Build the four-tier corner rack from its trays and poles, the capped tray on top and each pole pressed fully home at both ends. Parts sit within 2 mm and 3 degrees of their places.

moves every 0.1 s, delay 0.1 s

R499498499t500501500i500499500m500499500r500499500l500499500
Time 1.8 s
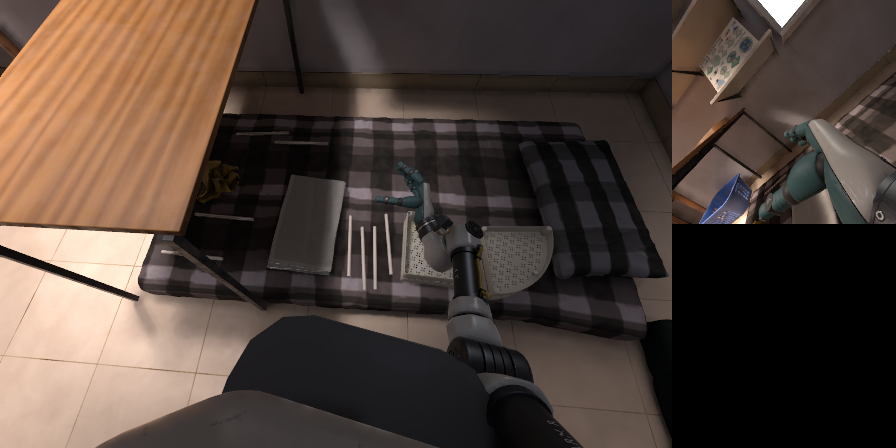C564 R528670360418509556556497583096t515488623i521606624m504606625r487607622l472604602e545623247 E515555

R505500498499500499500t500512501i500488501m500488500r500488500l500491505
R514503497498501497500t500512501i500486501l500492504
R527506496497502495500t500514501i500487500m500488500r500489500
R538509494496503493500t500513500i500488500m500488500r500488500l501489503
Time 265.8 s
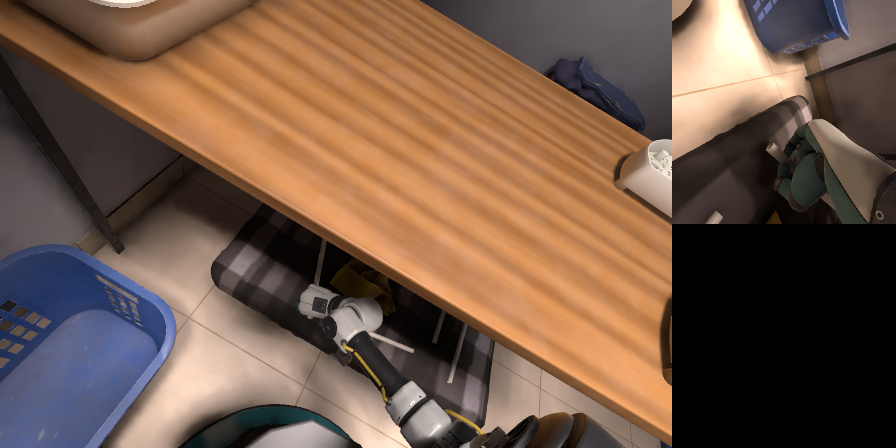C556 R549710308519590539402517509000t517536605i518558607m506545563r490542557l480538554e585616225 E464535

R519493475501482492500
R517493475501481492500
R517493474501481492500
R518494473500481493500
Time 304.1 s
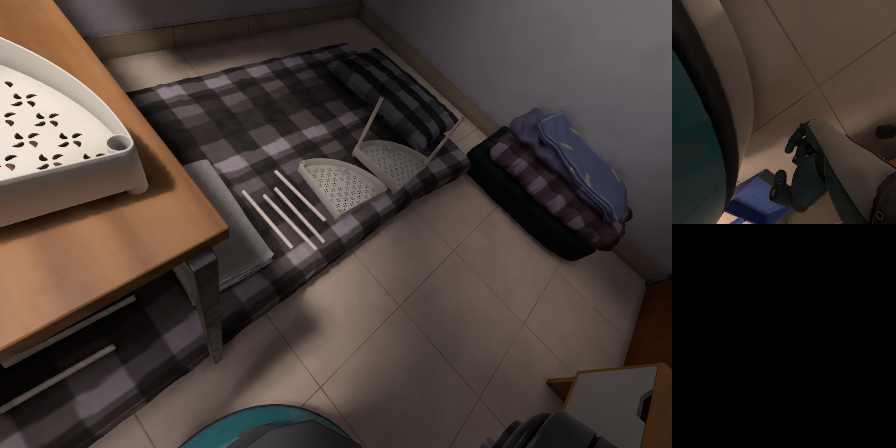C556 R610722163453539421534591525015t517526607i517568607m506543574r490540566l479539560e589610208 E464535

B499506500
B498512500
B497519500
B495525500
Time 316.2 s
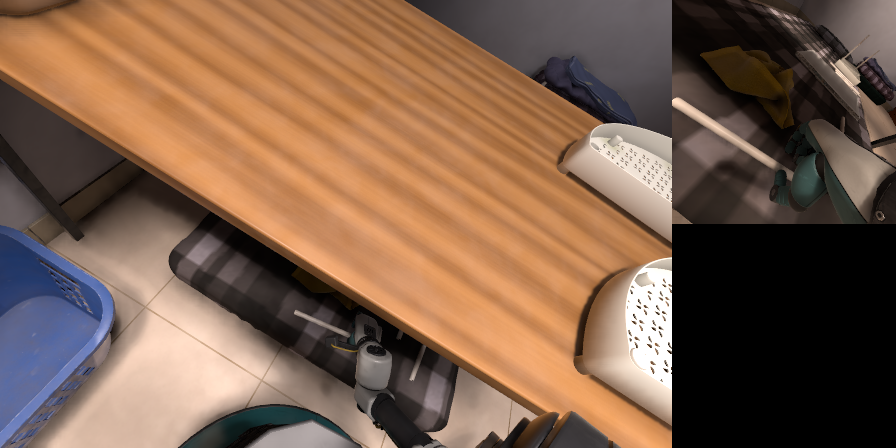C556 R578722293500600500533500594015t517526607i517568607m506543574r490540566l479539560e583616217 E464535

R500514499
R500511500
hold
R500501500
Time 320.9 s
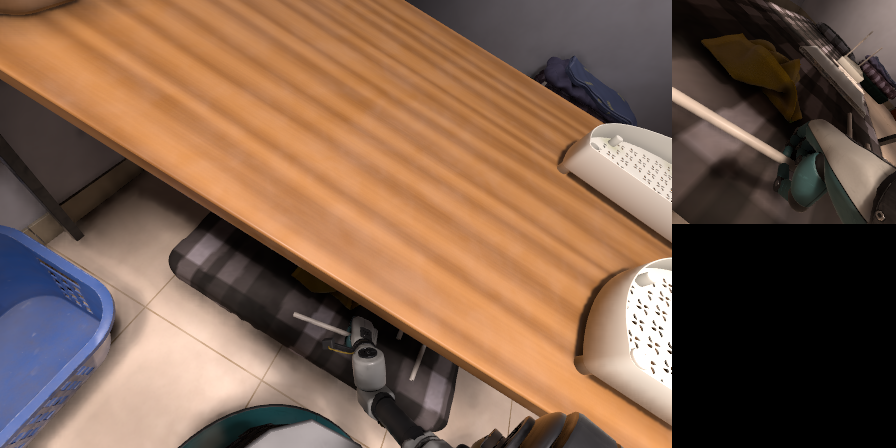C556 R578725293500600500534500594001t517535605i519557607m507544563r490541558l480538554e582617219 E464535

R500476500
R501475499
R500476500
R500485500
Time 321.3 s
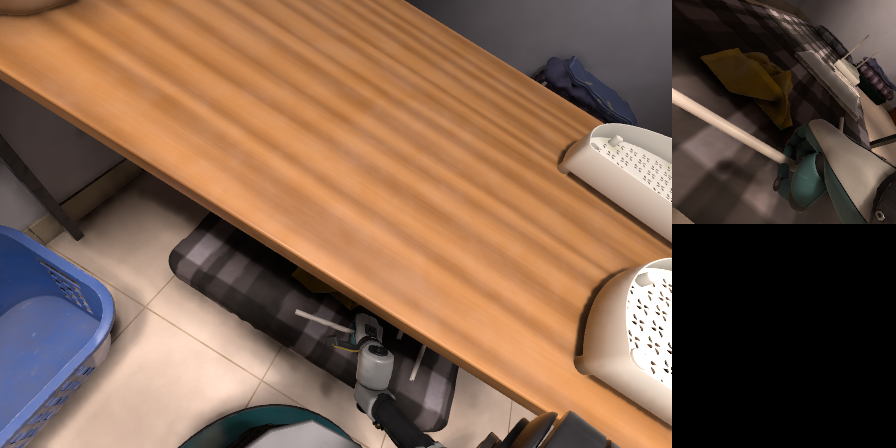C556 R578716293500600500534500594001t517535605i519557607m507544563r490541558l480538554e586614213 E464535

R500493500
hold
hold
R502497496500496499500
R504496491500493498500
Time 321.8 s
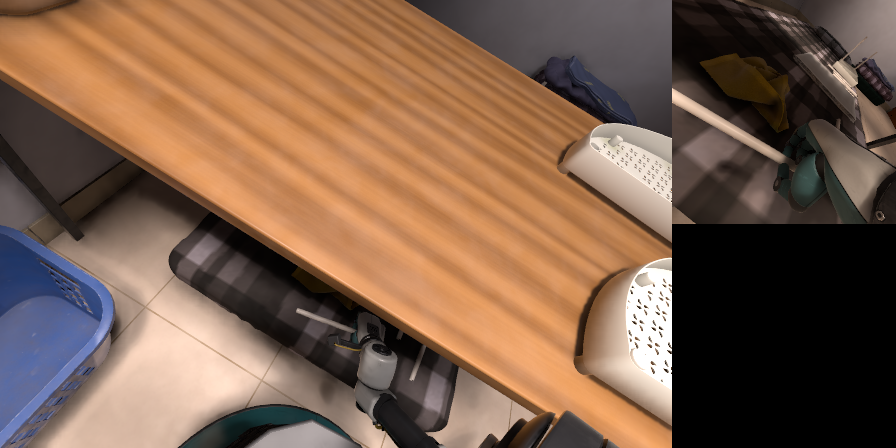C556 R578715293500600500533500594001t517535605i519557607m507544563r490541558l480538554e588613213 E464535

R508495486499489496500
R510494483498486494500
R512492481497484492500
R514490481498483491500
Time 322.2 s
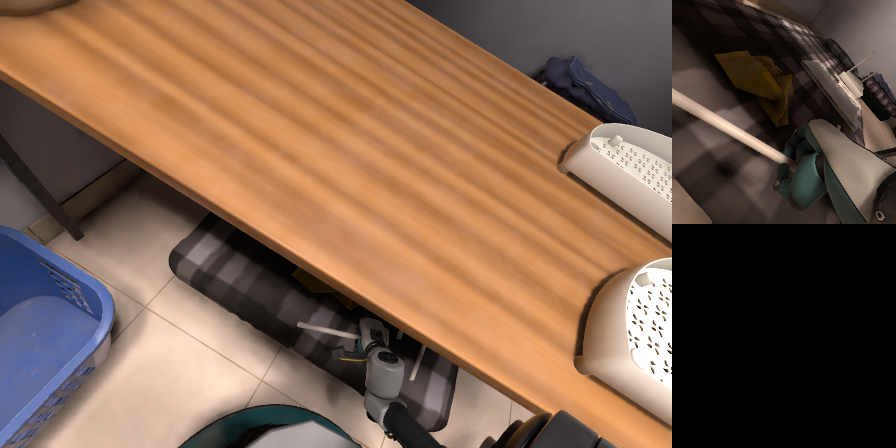C556 R582713287507600498517501599001t517535605i519557607m507544563r490541558l480538554e593608209 E464535

R517487482498484489500
R519486483499485487500
R520484486500487486500
R521484486500488485500
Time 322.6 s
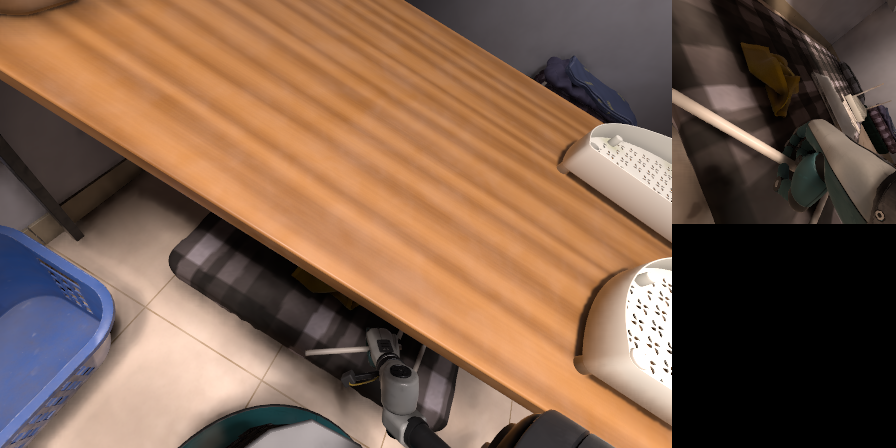C556 R589708280524597499494503600001t517535605i519557607m507544563r490541558l480538554e600601205 E464535

R522484486500488485500
R521485484500487485500
R520486482499486486500
R518487480497486487500
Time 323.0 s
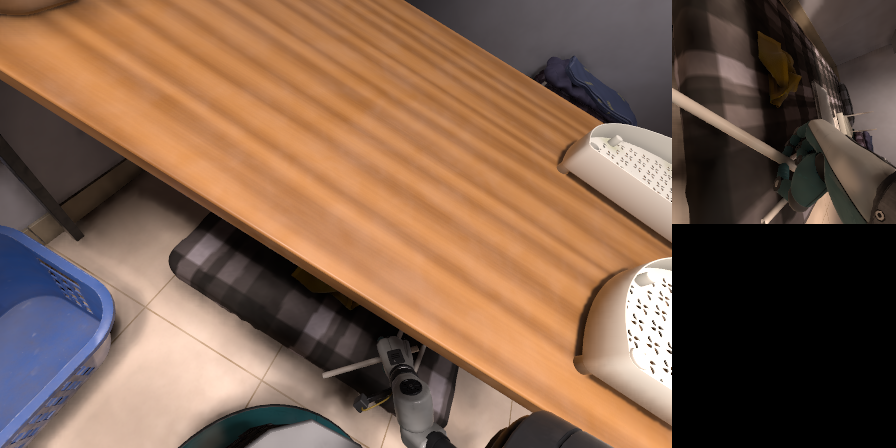C556 R599702274544590504477506597001t517535605i519557607m507544563r490541558l480538554e605594202 E464535

R517488478496485488500
R515489477496485488500
R514490476495484489500
R513490474495484490500
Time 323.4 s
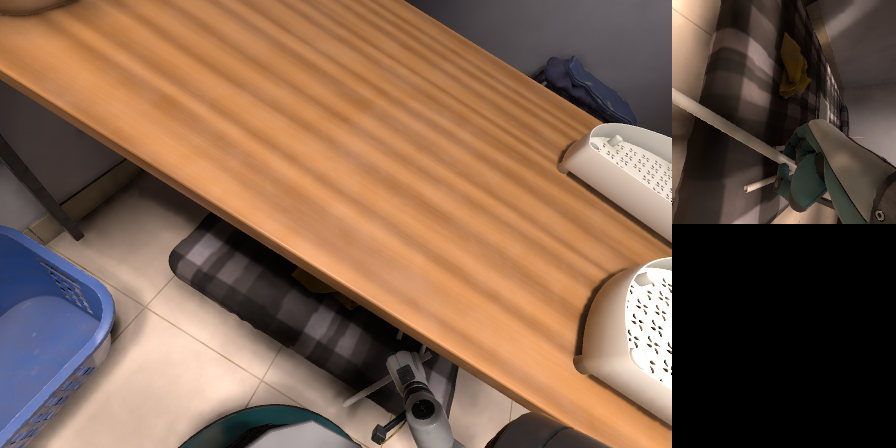C556 R606698265557581511459517590001t517535605i519557607m507544563r490541558l480538554e610586200 E464535

R512490473494484491500
R511490472494484491500
R510490471494484492500
R509490468494483492500
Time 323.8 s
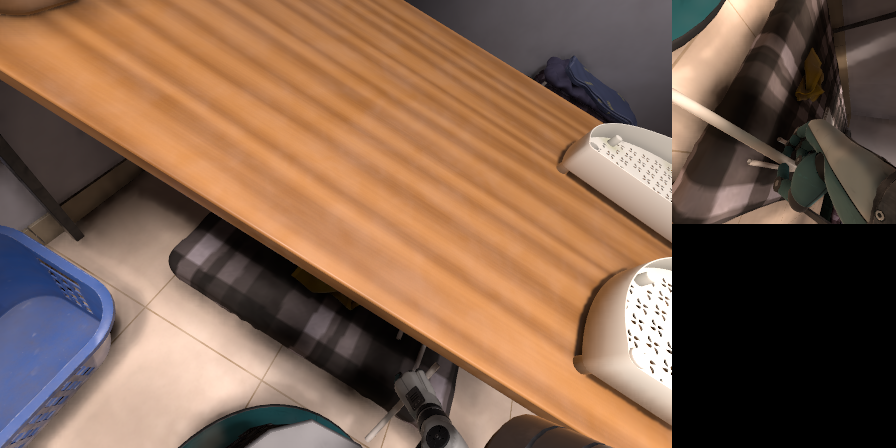C556 R611694254564574518443531576001t517535605i519557607m507544563r490541558l480538554e614577198 E464535

R506489466494483493500
R504489463494483493500
R502488459494482494500
R500489455495482496500
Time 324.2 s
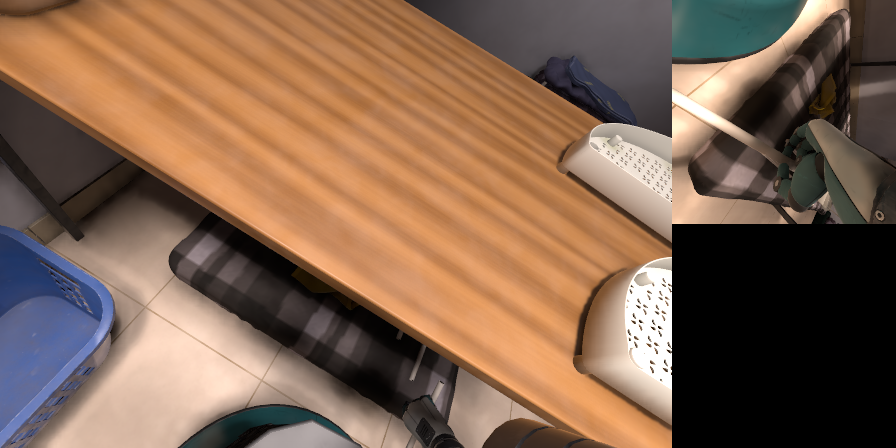C556 R613690240566570528430543557001t517535605i519557607m507544563r490541558l480538554e616569194 E464535

R502491453495482496500
R505494453495482495500
R512496456494483493500
R518498461494484492500
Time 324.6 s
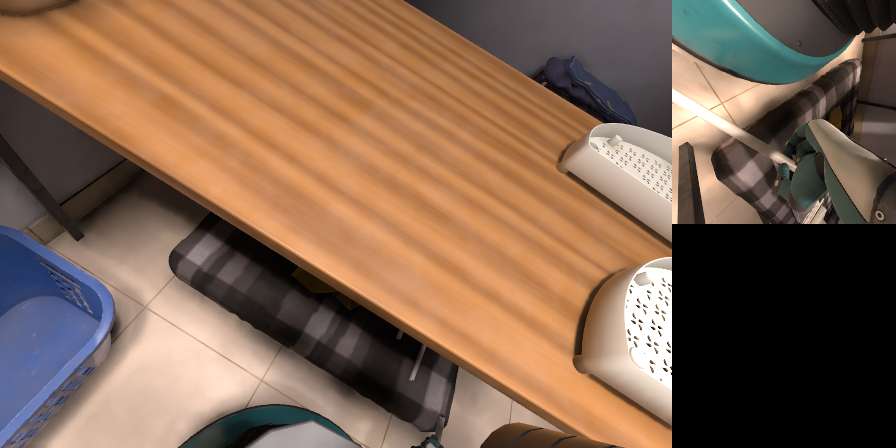C556 R614687221562567541421552533001t517535605i519557607m507544563r490541558l480538554e615562190 E464535

R523500467494485490500
R526500470494485489500
R528499473493485489500
R527499476494487489500
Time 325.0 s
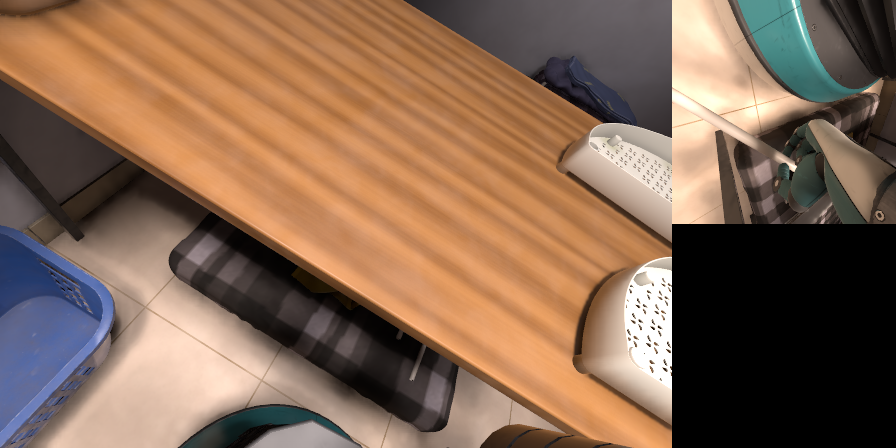C556 R624687208561562549425565511001t517535605i519557607m507544563r490541558l480538554e615561189 E464535

R518499485496492493500
hold
hold
hold
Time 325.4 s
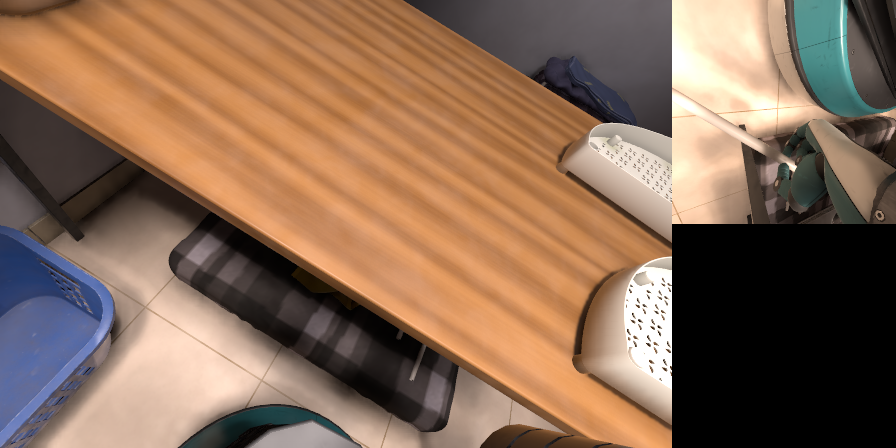C556 R630687203561560552430571500001t517535605i519557607m507544563r490541558l480538554e615561189 E464535

R512498492497494495500
R525497483494489490500
R533496479493486488500
R533496480493486488500
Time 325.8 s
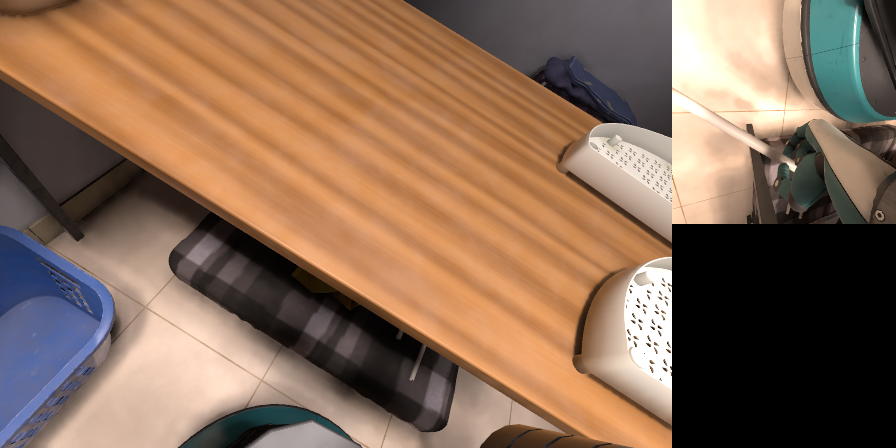C556 R636686199561558555437577489001t517535605i519557607m507544563r490541558l480538554e615561189 E464535

R532495483493486487500
R532495484493487487500
R533495486493487487500
R533495488493487487500
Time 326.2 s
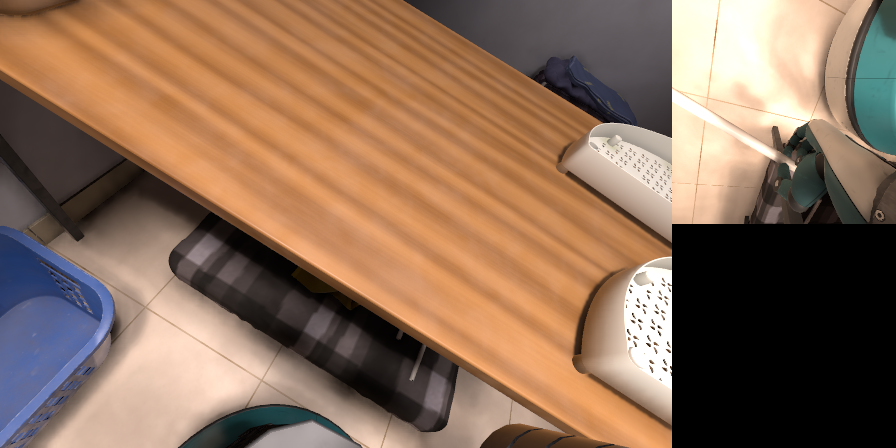C556 R650685192559553561455584470001t517535605i519557607m507544563r490541558l480538554e615563189 E464535

R533495491493488486500
R534495494493489486500
R536496502494490485500
R539496510496492483500
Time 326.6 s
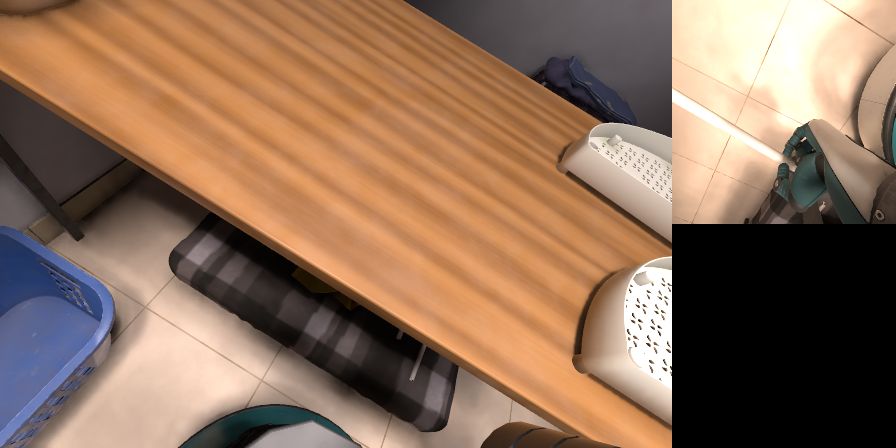C556 R664683189557548566478587455001t517535605i519557607m507544563r490541558l480538554e614568191 E464535

R537497521500496484500
R533496528503501487500
R525496527505503491500
R517495520505504494500
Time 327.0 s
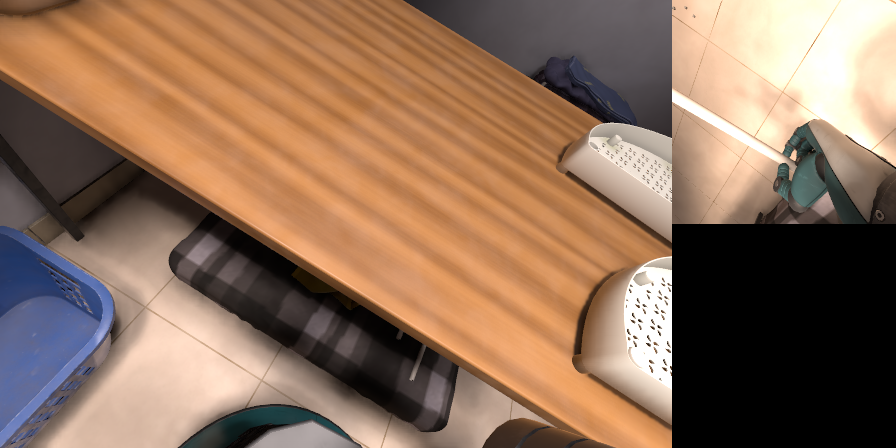C556 R679682197563536569498589455001t517535605i519557607m507544563r490541558l480538554e614574196 E464535

R508496512
hold
hold
R499498499500500499500
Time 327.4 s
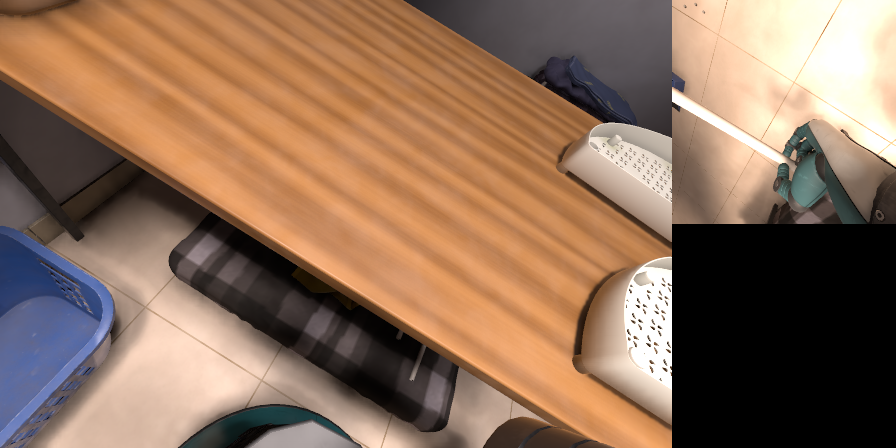C556 R682681201566531568500591458001t517535605i519557607m507544563r490541558l480538554e614575197 E464535

hold
R499499500
hold
B497500502
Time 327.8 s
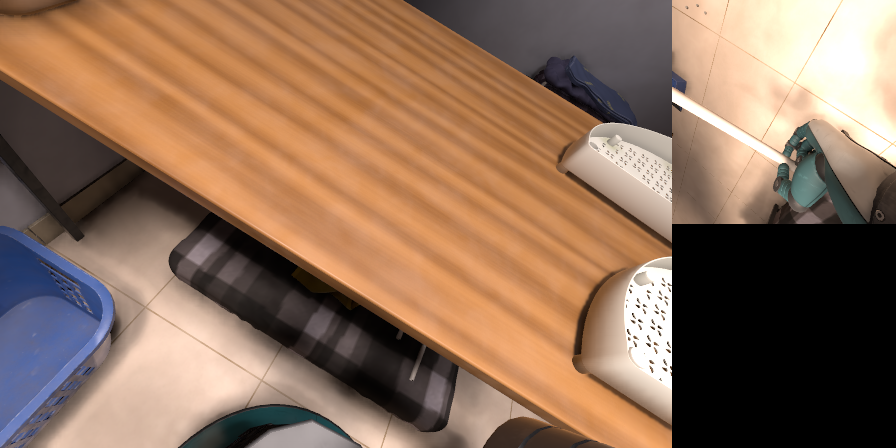C556 R682681201567531568501591458001t517535605i519557607m507544563r490541558l480538554e614575197 E464535

R500498500 B492499505
B485498508
B478497511
B472496515
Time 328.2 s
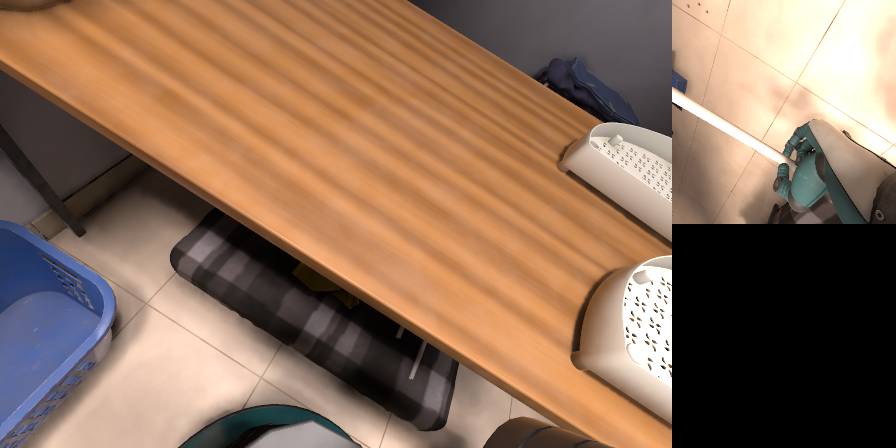C556 R683681201567531568501591458001t517535605i519557607m507544563r490541558l480538554e615575196 E464535

B466495519
B460494522
B455493524
B450492527
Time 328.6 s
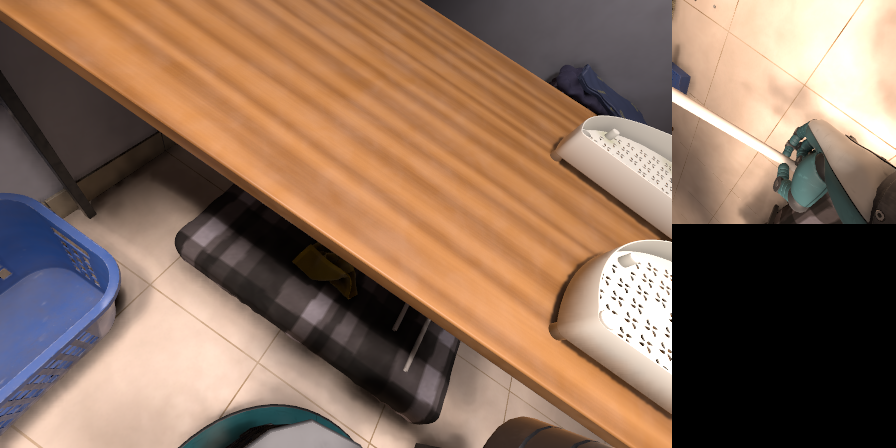C556 R683681201567531568501591458001t517535605i519557607m507544563r490541558l480538554e616575195 E464535

B446491530
B441491532
B437490534
B435489536
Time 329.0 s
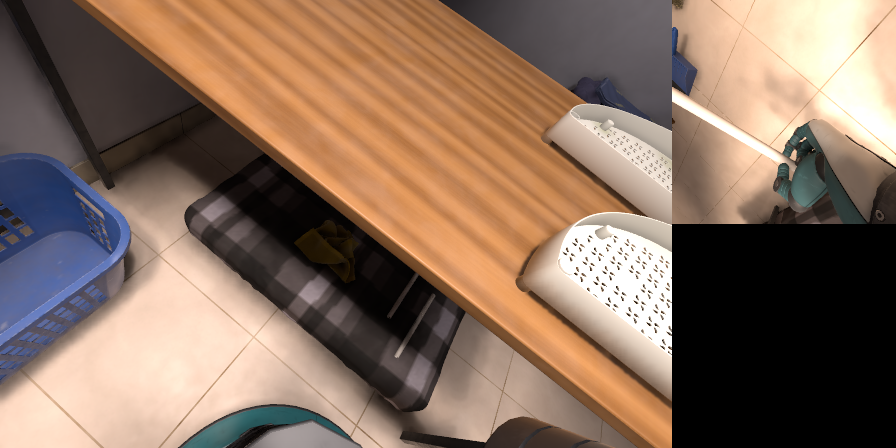C556 R682681201567531568501591458001t517535605i519557607m507544563r490541558l480538554e616575195 E464535

B431488538
B429488539
B427488540
B425488541
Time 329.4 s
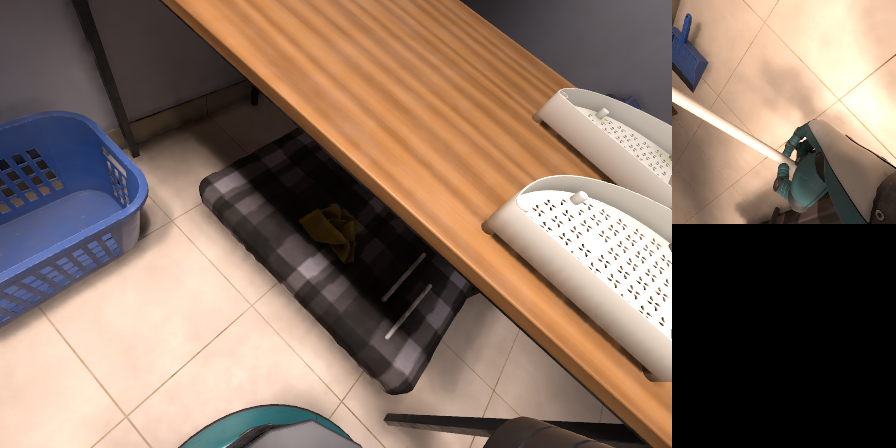C556 R683681201567531568501591458001t517535605i519557607m507544563r490541558l480538554e617575195 E464535

B425487541
B425487541
B426487540
B427488540
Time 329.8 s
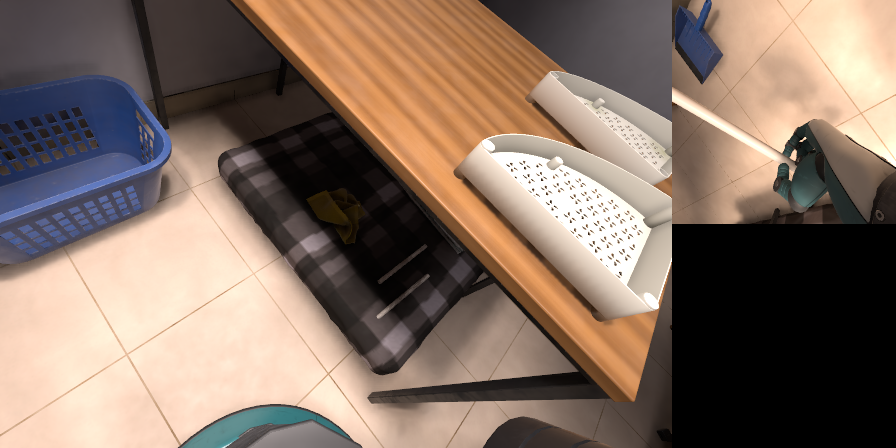C556 R682681202567531568501591458001t517535605i519557607m507544563r490541558l480538554e616575195 E464535

B428488540
B430489538
B433489536
B436489535
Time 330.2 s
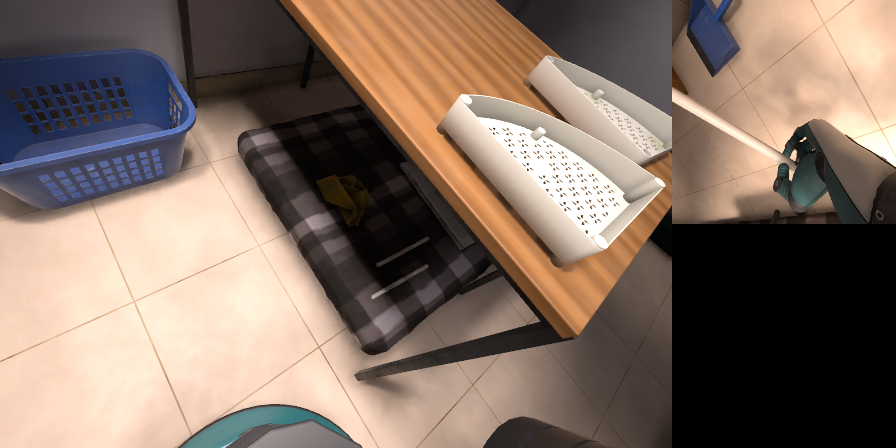C556 R682681202567531568501591458001t517535605i519557607m507544563r490541558l480538554e616575196 E464535

B439490534
B443491531
B448492528
B453493526
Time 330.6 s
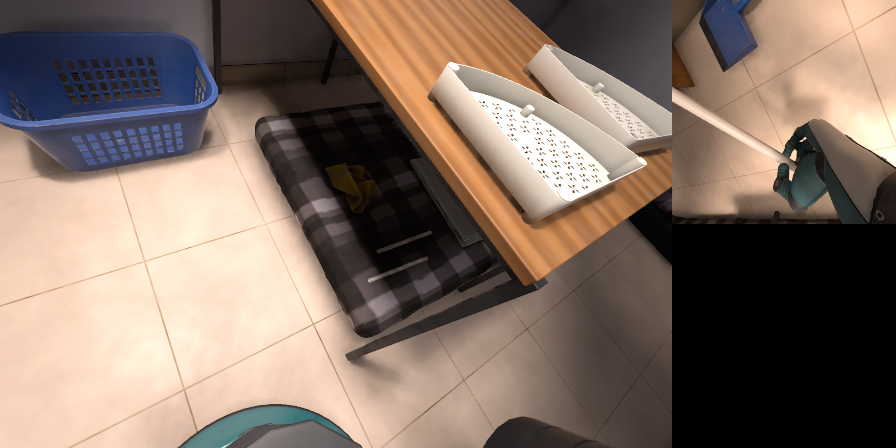C556 R682681202566531568501591458001t517535605i519557607m507544563r490541558l480538554e615575196 E464535

B458493523
B464494520
B470495517
B476497514
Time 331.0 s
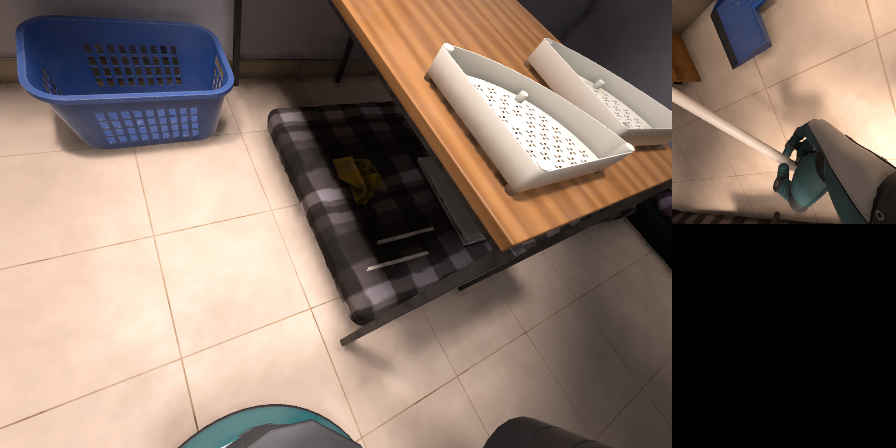C556 R682681202566531568501591458001t517535605i519557607m507544563r490541558l480538554e615575197 E464535

B481498510
B488499506
B494499503
hold
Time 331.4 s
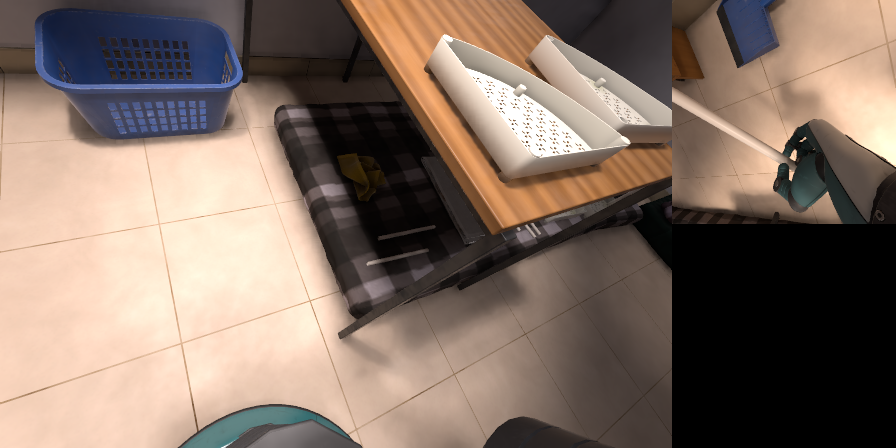C556 R682681202566531568501591458001t517535605i519557607m507544563r490541558l480538554e614575197 E464535

B500498500
B499495500
B498493500
B498491500
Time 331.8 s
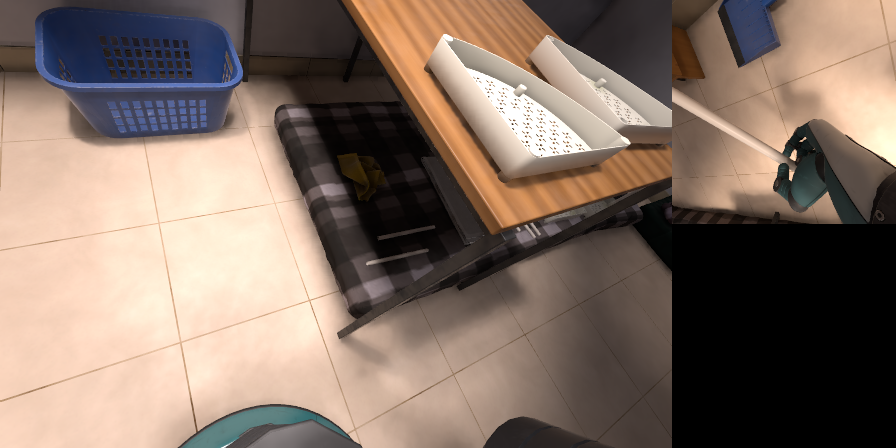C556 R683681201567531568501591458001t517535605i519557607m507544563r490541558l480538554e615575197 E464535

B498489500
B497487500
B497485500
B496483500
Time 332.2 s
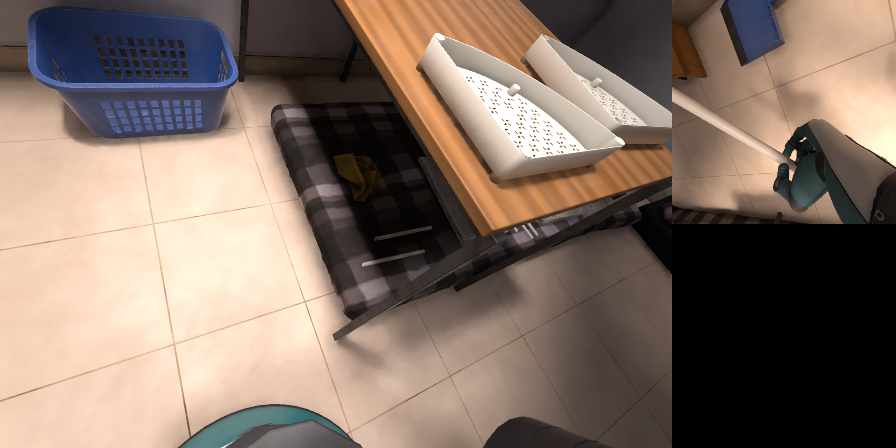C556 R682681201567531568501591458001t517535605i519557607m507544563r490541558l480538554e615575197 E464535

B496482500
B495479500
B495477500
B495475500
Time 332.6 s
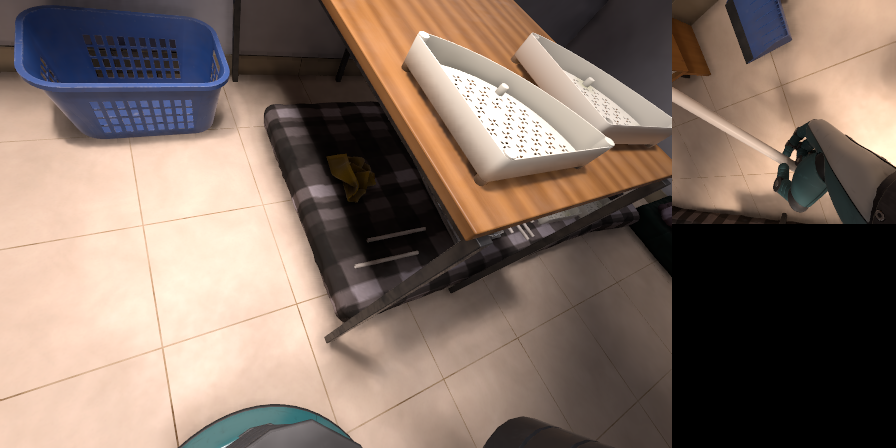C556 R683681201567531568501591458001t517535605i519557607m507544563r490541558l480538554e616575197 E464535

B495474500
B494472500
B493470501
B493468501
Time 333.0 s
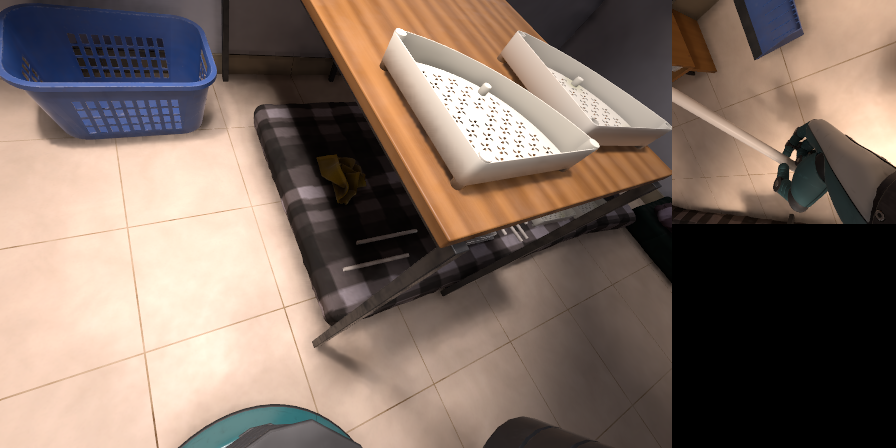C556 R683681201567531568501591458001t517535605i519557607m507544563r490541558l480538554e616575197 E464535

B492466500
B492464500
B492463500
B492462500
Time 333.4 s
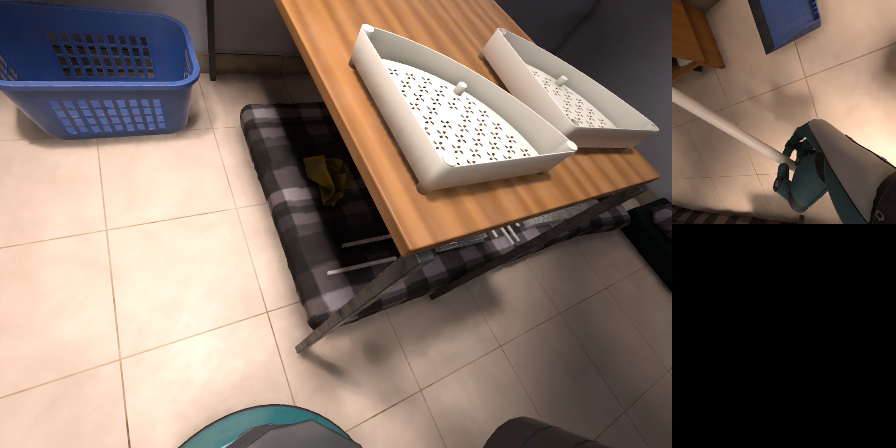C556 R682681201567531568501591458001t517535605i519557607m507544563r490541558l480538554e616575198 E464535

B491460500
B491458500
B490457500
B490455500
